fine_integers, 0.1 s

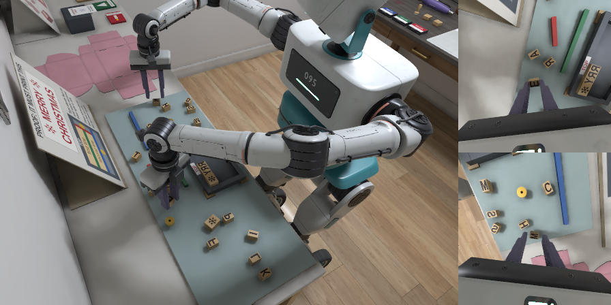R 454 -417 864, 0 0 -100, 93 -36 0, 40. L 566 24 858, 0 0 -100, -89 -45 0, 27. Base. Camera 692 503 1626, -35 -56 -75, -88 47 7
45363,-41695,86435,-25854,-17829,-28,4020,56574,2376,85758,-26759,16422,27,2720,0,0,0

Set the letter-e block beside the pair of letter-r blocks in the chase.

45358,-41697,86438,-25855,-17830,-30,4020,56014,1909,87458,-25548,18248,24,2326,0,-3,-2
